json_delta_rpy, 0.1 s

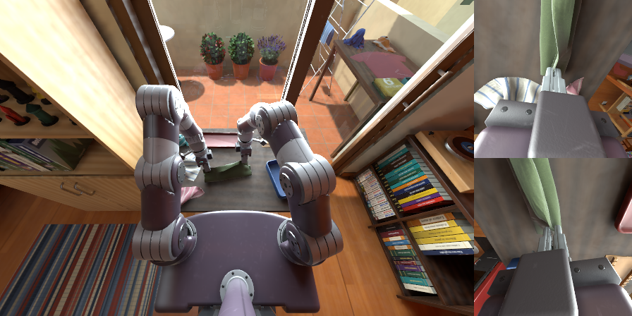R 457 -38 80, -16 0 -99, 98 13 -16, 7. L 406 153 76, -17 -12 -98, -97 -14 18, 2. Base. Head 0 57. Camera 13 1 794, 54 0 -84, 0 -100 0

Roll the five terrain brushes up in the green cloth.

{"right": {"position": {"x": -0.1, "y": 0.0, "z": 0.0}, "rotation": {"roll": 0.0, "pitch": -0.5, "yaw": 0.0}, "grip": 0.07}, "left": {"position": {"x": 1.0, "y": 0.4, "z": -0.9}, "grip": 0.03}}
